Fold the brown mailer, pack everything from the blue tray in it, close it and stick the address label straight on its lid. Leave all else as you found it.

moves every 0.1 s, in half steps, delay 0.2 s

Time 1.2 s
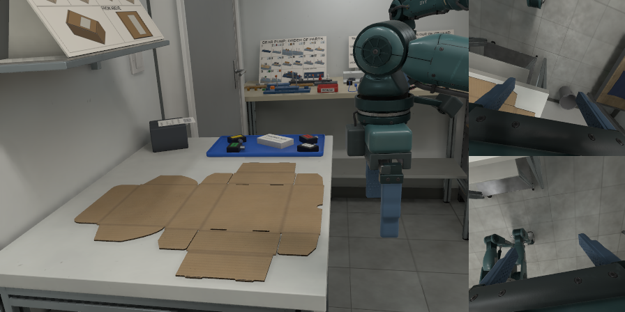C518 R617560569499600500514500599110e639500497 L545567384500600500485500401110e607531346

hold
R500496500 L500496500
R500484500e500486500 L500486500e500484500
R500470500e500468500 L500470500e500468500
R500456500e500456500 L500456500e500456500
R500448500e500454500 L500446500e499454503
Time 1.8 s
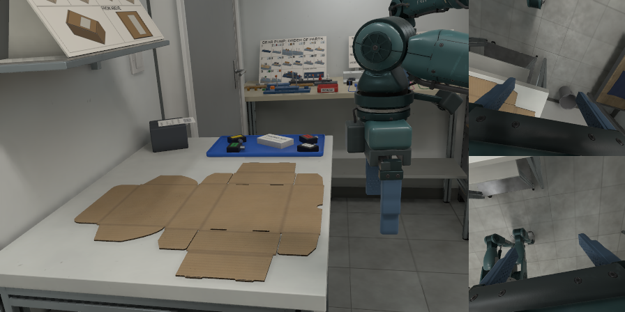C518 R617558569499600500514500599110e639499497 L545565384500600500485500401110e607530346

R500448500e500456500 L500448500e499454503
R500450500e500456500 L500450500e501454502
R500456500e500456500 L500456500e500456500
R500456500e500456500 L500456500e500456500
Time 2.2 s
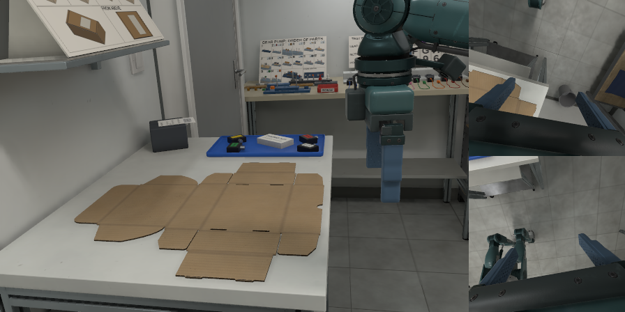C518 R617549569499600500514500599110e639490497 L545556384500600500485499401110e607520346

R500460500e500456500 L500460500e500458500
R500458500e500456500 L500456500e500458500
R500458500e500456500 L500458500e500458500
R500458500e500456500 L500458500e500456500
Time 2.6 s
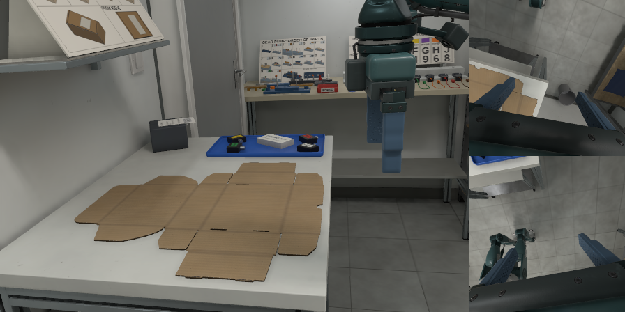C518 R617538569499600500514500599110e639480497 L545545384500600500485499401110e607511346

R500466500e498456501 L500466500e501458497
R500480500e498468501 L500480500e499472496
hold
hold
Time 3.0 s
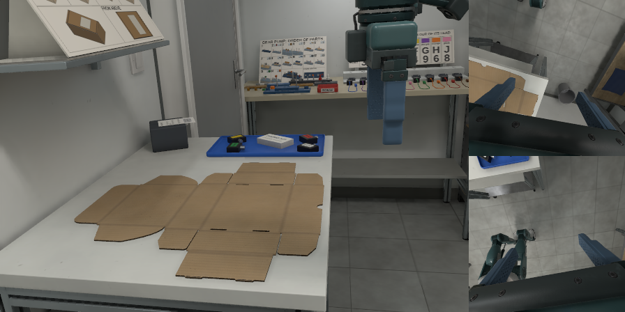C518 R618530569499600500514500599110e639471497 L545537384499600500485500401110e607502346

hold
hold
hold
B506500498
B519501496
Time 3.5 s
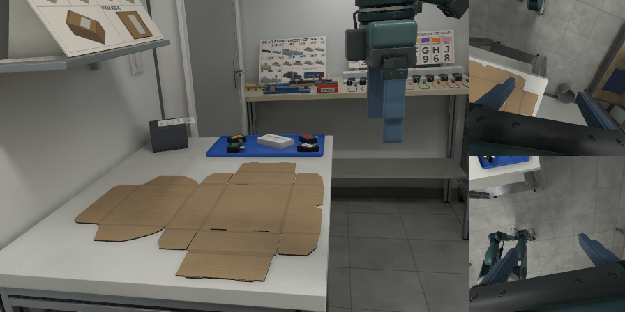C518 R617530569499600500514500599110e639470497 L545537384500600500485500401110e607501346

B534502492
B546502489
B555502487
B561502486
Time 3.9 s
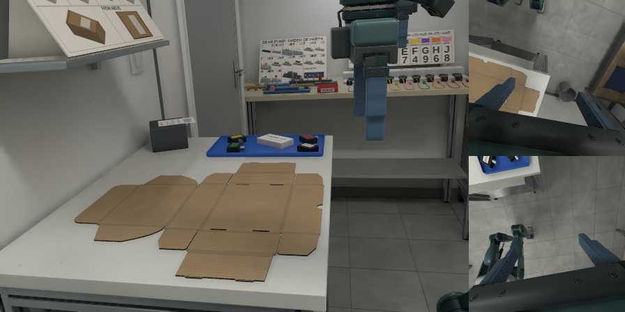C518 R613530571499600500515500599110e633469498 L538537387499600500484499401110e599501347

B563502485
B561502486
B555502487
B545502489
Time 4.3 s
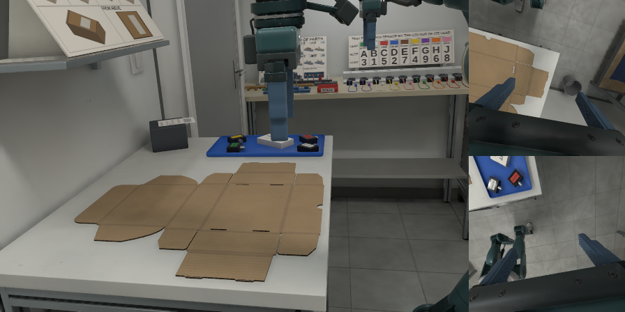C518 R593530576499600500519500598110e610470503 L511537395499600500480500402110e571501354

B532502492
B518501496
hold
R504498499
